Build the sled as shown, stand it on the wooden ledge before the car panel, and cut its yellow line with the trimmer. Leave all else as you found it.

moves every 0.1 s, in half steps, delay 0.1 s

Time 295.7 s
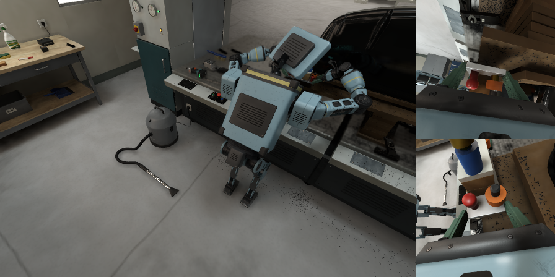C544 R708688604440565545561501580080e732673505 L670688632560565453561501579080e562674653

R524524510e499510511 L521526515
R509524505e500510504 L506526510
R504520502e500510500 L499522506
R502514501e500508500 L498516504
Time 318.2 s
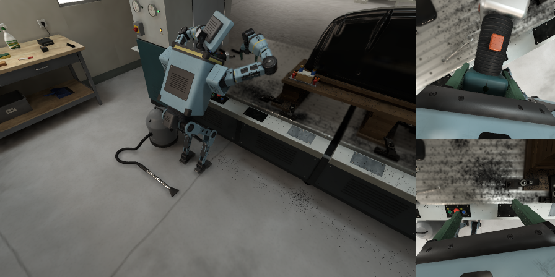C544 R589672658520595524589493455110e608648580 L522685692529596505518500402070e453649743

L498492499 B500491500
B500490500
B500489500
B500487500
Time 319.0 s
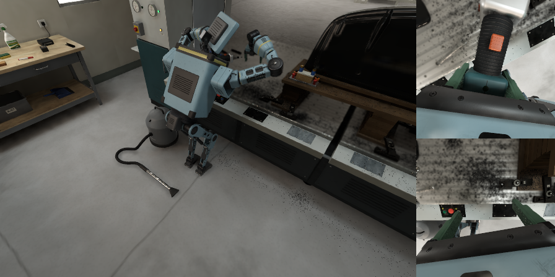C544 R597672651520595524589493455110e616648573 L530685685529596505518500402070e460649737

B500479500
B500478500
B500477500
B500476500
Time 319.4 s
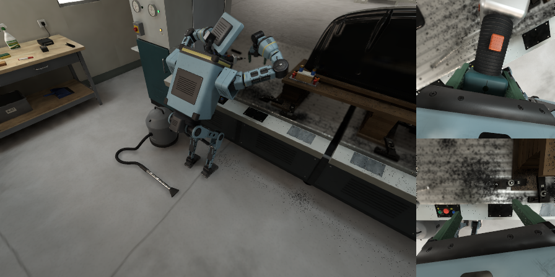C544 R604672645520595524589493455110e623648567 L537685679529596505518500402070e468649731

B500474500
B500473500
B500472500
B500471500
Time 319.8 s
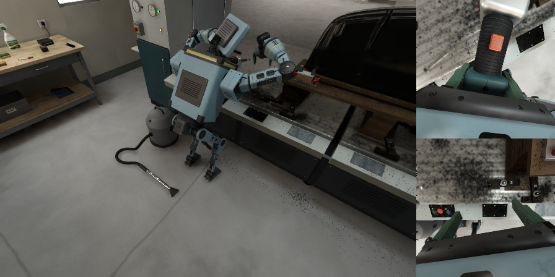C544 R613672638520595524589493455110e632648560 L546685672529596505518500402070e476649724

B500470500
B500469500
B500467499
B500466499
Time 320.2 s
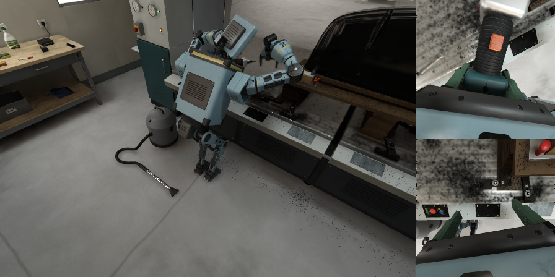C544 R624672629520595524589493455110e642648552 L556685663529596505518500402070e487649715

B500466500
B500465500
B500464500
B500464500
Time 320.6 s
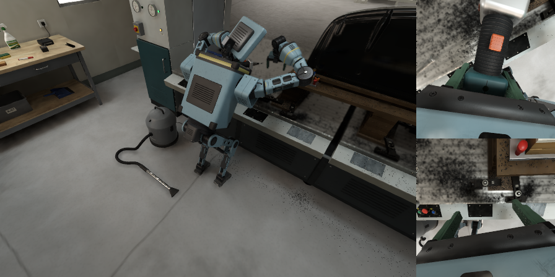C544 R636672619520595524589493455110e654648542 L568685653529596505518500402070e499649705

B500463500
B500462500
B500462500
B500461500
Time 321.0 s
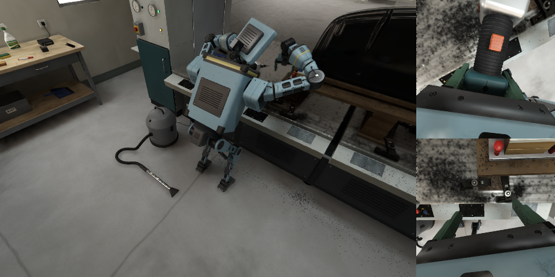C544 R648672609520595524589493455110e667648531 L581685643529596505518500402070e511649695

B500461500
B500461500
B500460500
B500460500
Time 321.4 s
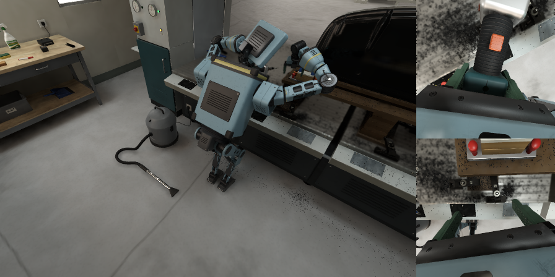C544 R662672598520595524589493455110e680648520 L595685632529596505518500402070e525649684

B500460500
B500459500
B500459500
B500460500
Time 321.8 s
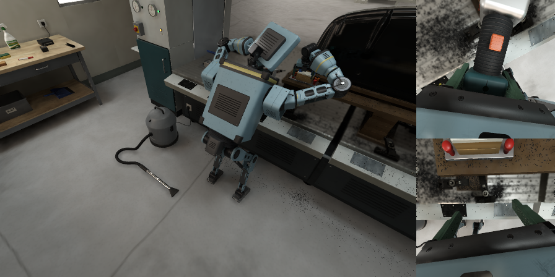C544 R676672586520595524589493455110e694648509 L609685620529596505518500402070e538649673

B500460500
B500459500
B500460499
B500460499
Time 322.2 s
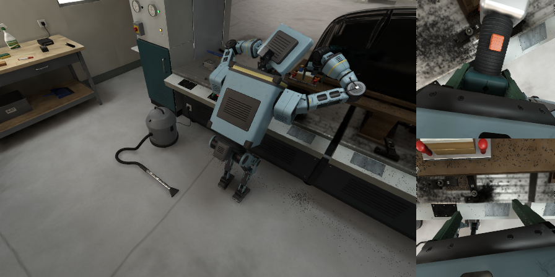C544 R690672575520595524589493455110e708648498 L623685609529596505518500402070e552649661

B500461500
B500461500
B500462500
B500462500
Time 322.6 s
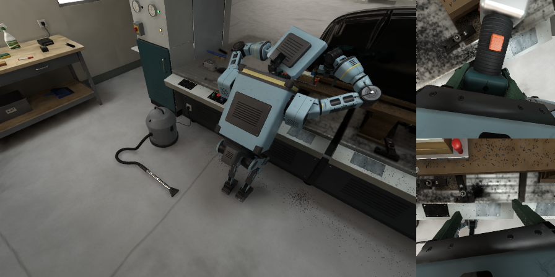C544 R703672564520595524589493455110e721648486 L636685598529596505518500402070e566649650

B500462500
B500463500
B500464500
B500465500
